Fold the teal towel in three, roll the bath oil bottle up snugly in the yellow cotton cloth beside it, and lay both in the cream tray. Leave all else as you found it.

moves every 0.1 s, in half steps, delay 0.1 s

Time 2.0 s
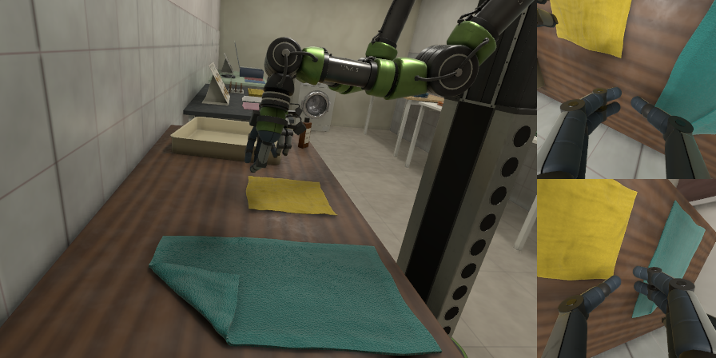C522 R520560472520589458557455431011t500487644i512515646m488515646e591509529 L500557437480593529500530405008t500512644i512487645m488487645e598498437

R557466522507424526500t500500501i500499501m500499501 L504468536472572511500t500499500i500501500m500501500
R555464526509424526500t500503499i500496499m500496499 L505468532470570509500t500495499i500505499m500505499
R549460532511426528500t500493503i500504502m500504502 L505464528466570507500t500509504i500495503m500495503
R546458536515426529500t500495502 L507462524462568508500i500496502m500496502
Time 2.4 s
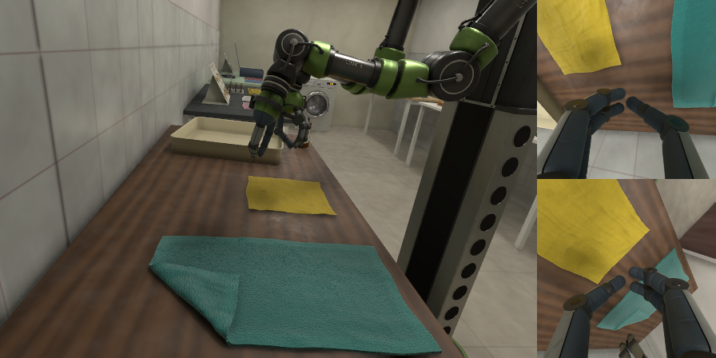C522 R528554476522593471585467459004t500490643i512511645m488511645e601511535 L501552441485597521463514408000t500508643i512491645m488491645e602501441

R542454540517428531500 L505458520460566508500
R538450544521430531500 L505454518458564508500
R532448543521436531500 L503454516458560508500
R524450541519444529500 L503456512460552508500
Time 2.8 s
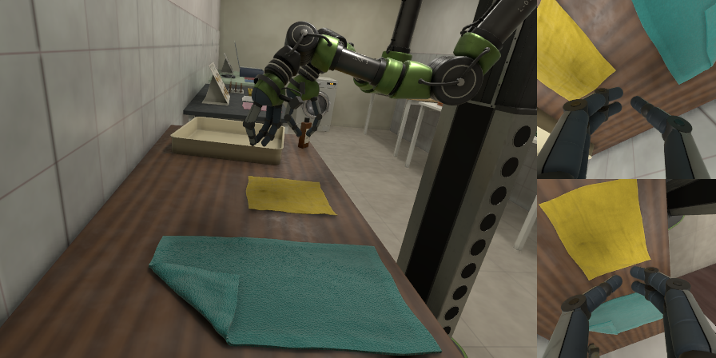C522 R535545485510599492600490500011t500485645i512514646m488514646e610512541 L501544445485599500427488433011t500515645i512487646m488487646e607503444

R517460531517456523500 L502464508468542505500
R511470524513468517500 L502472504476528505500
R507482514508482510500 L502482502486516503500
R504490506 L502492500492508502500
